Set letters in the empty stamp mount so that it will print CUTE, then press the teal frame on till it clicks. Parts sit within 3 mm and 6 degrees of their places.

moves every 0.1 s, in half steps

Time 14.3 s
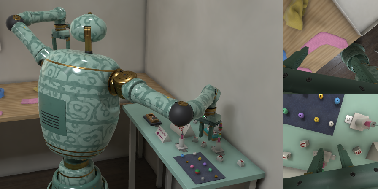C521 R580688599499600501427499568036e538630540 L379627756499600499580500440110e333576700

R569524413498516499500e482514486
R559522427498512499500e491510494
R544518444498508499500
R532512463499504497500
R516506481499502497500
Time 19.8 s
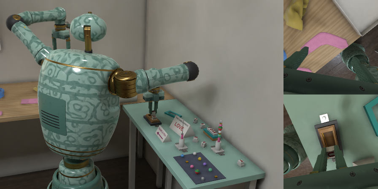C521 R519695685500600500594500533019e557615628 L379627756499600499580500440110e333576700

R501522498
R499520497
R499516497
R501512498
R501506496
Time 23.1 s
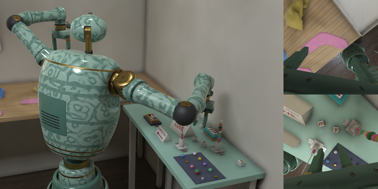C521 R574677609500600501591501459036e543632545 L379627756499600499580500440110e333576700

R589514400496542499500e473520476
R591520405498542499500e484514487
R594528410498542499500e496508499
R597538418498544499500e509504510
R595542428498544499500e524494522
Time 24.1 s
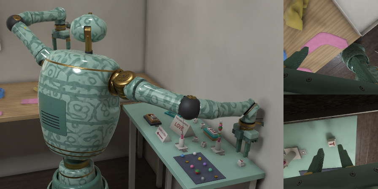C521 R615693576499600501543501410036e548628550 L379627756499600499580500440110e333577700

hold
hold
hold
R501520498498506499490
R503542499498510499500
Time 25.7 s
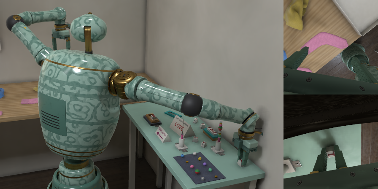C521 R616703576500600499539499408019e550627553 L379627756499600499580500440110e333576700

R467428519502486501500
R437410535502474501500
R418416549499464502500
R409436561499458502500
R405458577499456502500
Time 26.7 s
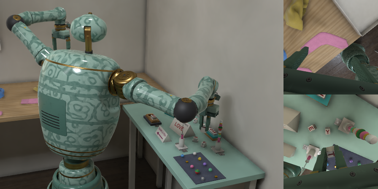C521 R577680609501600500585499447019e544628546 L379627756499600500580500440110e333576700

R420512606502458501500
R421512608502458501500
R419512608501458503500
R420512606501462503500
R421512608502464501500
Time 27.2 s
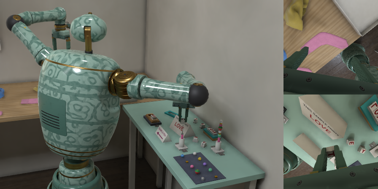C521 R553684641501600500599499487019e558619569 L379627756499600500580500440110e333576700

R421514608502464501500
R420514606501466503500e521478637
R420514606501470503500
R420514606502472501500
R420514604502474501500
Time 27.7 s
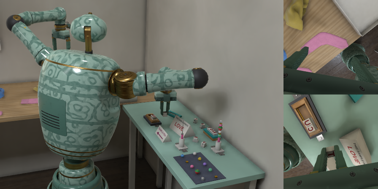C521 R532688670500600499599500517019e563615607 L379627756499600500580501440110e333576700

R429514592502478501500
R441516578502482501500
R456516556502486501500
R470512538502490501500
R484508519
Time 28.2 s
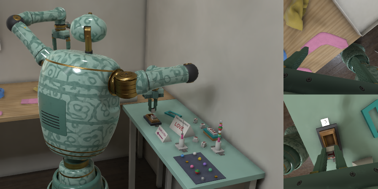C521 R518692688500600500595500532019e556617630 L379627756499600499580500440110e333576700

hold
hold
hold
hold
R501506498500498500500
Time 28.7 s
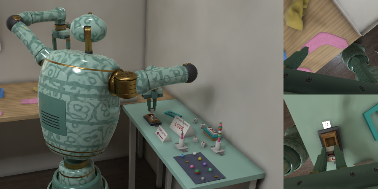C521 R517692689500600500594500533019e556618631 L379627756499600499580500440110e333576700

R501514498
R501520498
R501522498498500499500
R501522498
R501520498
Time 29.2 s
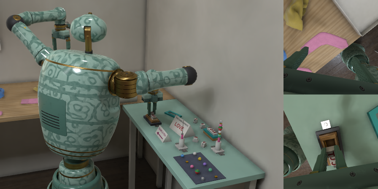C521 R517698689500600499594500533019e556621632 L379627756499600499580500440110e333576700

R501516498
R500512496
R500508496
hold
hold
R499500497500500500517
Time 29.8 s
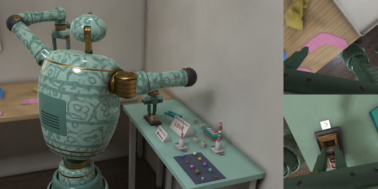C521 R517700689500600500594500533019e556623631 L379627756499600499580500440110e333576700

R499498497
hold
hold
hold
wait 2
R500472500
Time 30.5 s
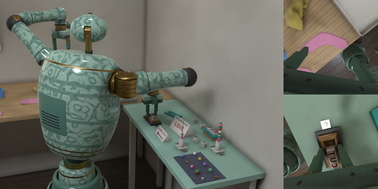C521 R517700688500600500594500533036e556623631 L379627756499600499580500440110e333576700

R501446496500496500500
R513442479500478500500
R527452459500456500500
R541464441499436502500
R551470425500420500500
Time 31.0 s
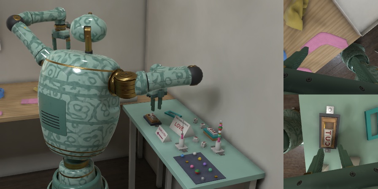C521 R524686678500600500574500567036e560617620 L379627756499600499580500440110e333576700

R561478410500406500500
R569486402498398499500
R575494398498396499500
R580500396498394499500
R582506397498396499500
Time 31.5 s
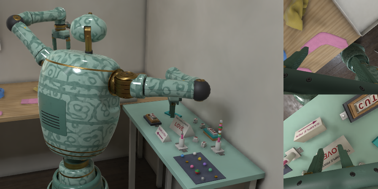C521 R542684654500600501496499600036e563622584 L379627756499600499580500440110e333576700

R580512400498396499500
R577516408500400500500
R576520416500404500500
R569524433499412497500
R561526449499424497500
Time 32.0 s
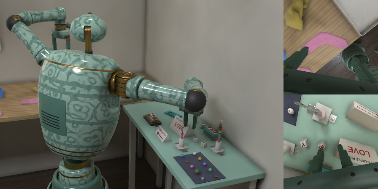C521 R565689630500600500414500551036e554624559 L379627756499600499580500440110e333576700

R549524468500444500500
R536520484500462500500
R519512495501480498500
hold
hold
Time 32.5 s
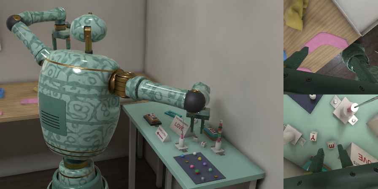C521 R572693627500600500404500529036e553624557 L379627756499600499580500440110e333576700

hold
hold
hold
R497522501500510500490
R497542501498516499500
R497544501498512499500
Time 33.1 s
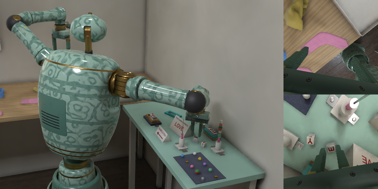C521 R571699627500600499407500536026e553625559 L379627756499600499580500440110e333576700

R498536499
R501526498
R500516500
R500510500
R498506499502500501486
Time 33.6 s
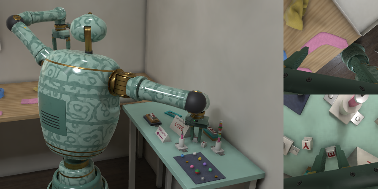C521 R571704627500600500407500537025e554626560 L379627756499600499580500440110e333576700

hold
R501502498
hold
hold
R500502500498500499504
hold
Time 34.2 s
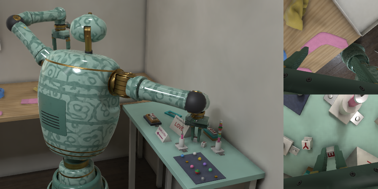C521 R571704627500600500407500537019e554626560 L379627756499600499580500440110e333576700

hold
hold
R499480497
R494458498500502500500
R471440502500516500500
R448430507500536500500
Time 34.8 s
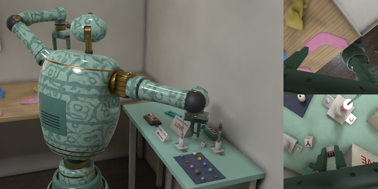C521 R568696627501600500409501542019e553625558 L379627756499600499580500440110e333576700

R426438525499556502500
R413452547499572502500
R409470572499586502500e536494566
R411482590499598502500
R417490601500602500500
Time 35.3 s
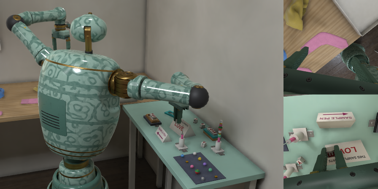C521 R548685639500600500451500587019e559623571 L379627756499600500580500440110e333576700

R421500607502604501500
R428508611502606501500
R434512614502606501500
R436516614502602501500
R438518613502598501500
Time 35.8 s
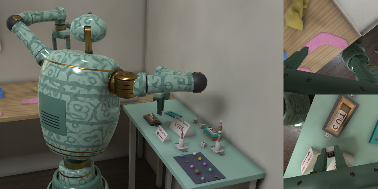C521 R526687672500600499554501584019e563621610 L379627756499600500580501440110e333576700

R446518604502588501500
R457518586503576499500
R469514563503558499500
R479510541502540501500
R492506520502520501500
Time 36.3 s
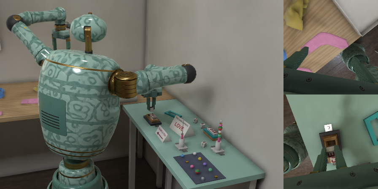C521 R516692693500600500594500535019e555619634 L379627756499600499580500440110e333576700

R498502506
hold
hold
R501508498
R503516499
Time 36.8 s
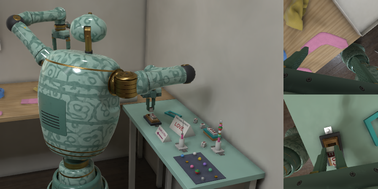C521 R515693693500600500594500533019e554620634 L379627756499600499580500440110e333576700

R503520499
R501522498
R501522498
R501520498
R501516498
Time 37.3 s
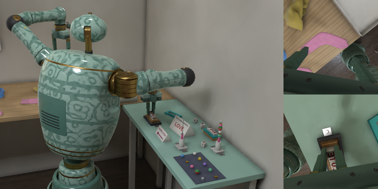C521 R516699693500600500594500533019e554624635 L379627756499600499580500440110e333576700

R499512497
R499508497
R500504500
hold
hold
R499502497500500500517
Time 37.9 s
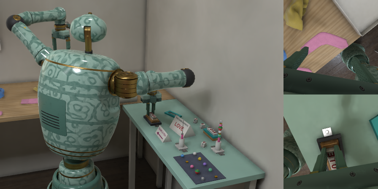C521 R516700693500600500594500533020e554625635 L379627756499600499580500440110e333576700

R499498497
hold
hold
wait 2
R500472500500500500526
R506448502
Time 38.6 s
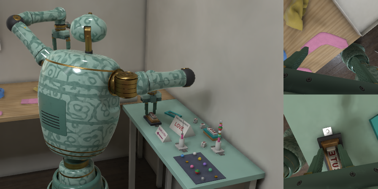C521 R516700693500600500594500533036e554623634 L379627756499600499580500440110e333576700

R533452513500492500500
R567470526500482500500
R593486537500474500500
R603500538500470500500
R597506536500470500500
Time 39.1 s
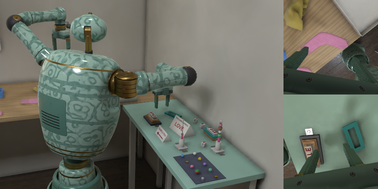C521 R535691701499600500587501550062e556622632 L379627756499600499580500440110e333576700

R586510532501470498500
R564512523501474498500
R542512514501478498500
R520506508
R506502502501496498500
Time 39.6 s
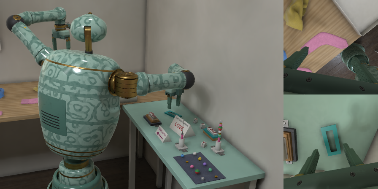C521 R550693706500600500574501567062e554627635 L379627756499600499580500440110e333576700

R500500500
hold
R500502500
R499522504502502501500
R498544506502504501496e494518509
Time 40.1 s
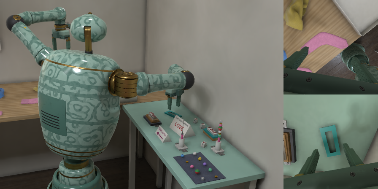C521 R550694707500600500574500567062e554629635 L379627756499600499580500440110e333576700

R499548504
R500542500501500498497
R498530499
R498520499500500500497
R501510498
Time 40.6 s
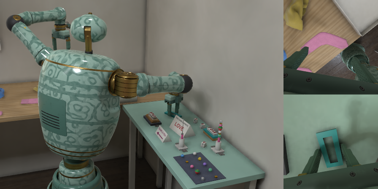C521 R550706708500600500575500566052e552634637 L379627756499600499580500440110e333576700

R503504499
hold
hold
R498498499500500500482
hold
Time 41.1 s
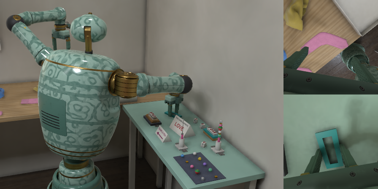C521 R550707707500600500575500566045e552634637 L379627756499600499580500440110e333576700

hold
hold
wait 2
R500478500
R495452496500502500500
R469426479500508500500
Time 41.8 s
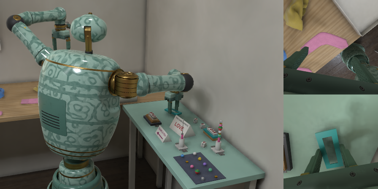C521 R549700707500600501576500565045e553631636 L379627756499600499580500440110e333576700

R439416459500516500500
R414446440497524501500
R400492431497528501500
R405514435497530501500
R419516444497530501500
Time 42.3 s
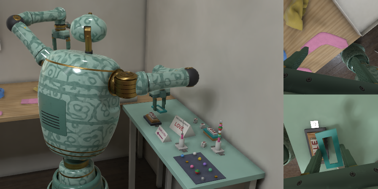C521 R528692692501600501588499547045e558622628 L379627756499600499580500440110e333577700

R439516459499526504500
R460514471499520502500
R481510484499512502500
hold
R496500499
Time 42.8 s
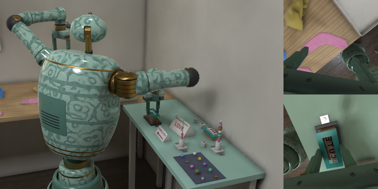C521 R518695685500600500594500533045e558622627 L379627756499600499580500440110e333576700

hold
R500500500
R502506501
R502510501501500498500
R500514500
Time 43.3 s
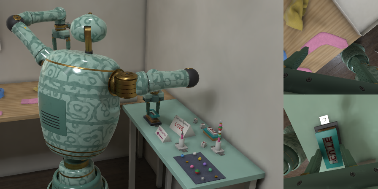C521 R519696686500600500594500533045e558622627 L379627756499600499580500440110e333576700

R500516500
R500516500e499504504
R501514498
R500510500
R500506500
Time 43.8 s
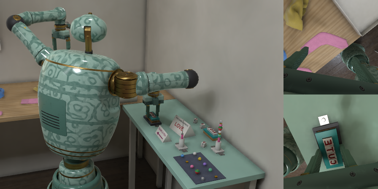C521 R518700686500600500594500533045e557624628 L379627756499600499580500440110e333577700

hold
R499500497
hold
hold
R500506500
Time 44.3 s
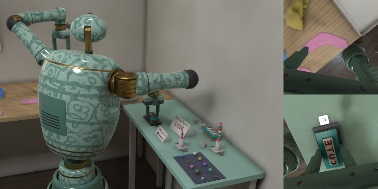C521 R518701686500600500594500533045e557624628 L379627756499600499580500440110e333576700

R500512500
R498516499
R501518498
R501522498
R501524498
hold
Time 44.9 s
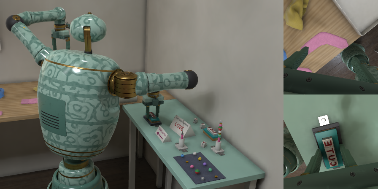C521 R518702686500600500594499533045e557625628 L379627755499600500580500440110e333576700

hold
R501526498
R501528498
R501530498
R501530498
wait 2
R501518498
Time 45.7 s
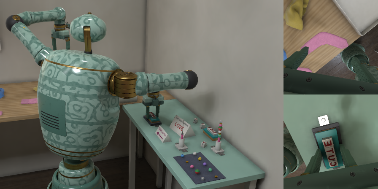C521 R518702686500600500594500533045e557625628 L379627755499600500580500440110e333577700

R501506498
R501498498
R501494498
hold
R498496499
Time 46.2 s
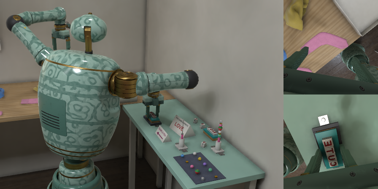C521 R518701686500600500594500533045e558625628 L379627756499600500580500440110e333576700

hold
R500498500
hold
R501502498
R501506498500500500517
hold
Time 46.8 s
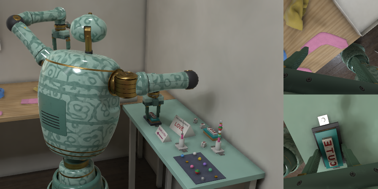C521 R519702686500600500594500533062e557625628 L379627756499600499580500440110e333576700

hold
R498500499
R498496499500500500504
R500480500
R500460500500500500504
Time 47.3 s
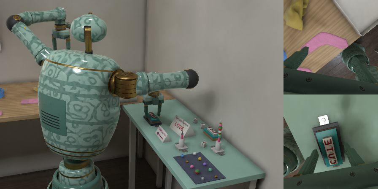C521 R519699686500600500594500533070e558624628 L379627756499600499580500440110e333576700

R498436499
R498418499
R500410500
R500414500
R498428499
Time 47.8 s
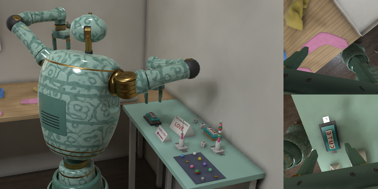C521 R518677686500600500594499533070e557611626 L379627756499600499580500440110e333576700

R498450499
R500474500
hold
hold
hold
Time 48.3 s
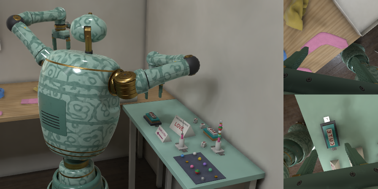C521 R518672686500600500594500533070e557606625 L379627756499600499580500440110e333576700

hold
hold
hold
hold
hold
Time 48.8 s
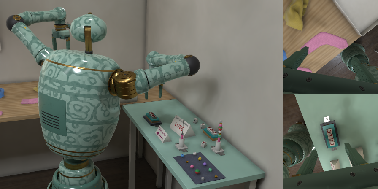C521 R518672686500600500594500533070e557606625 L379627756499600499580500440110e333576700

done
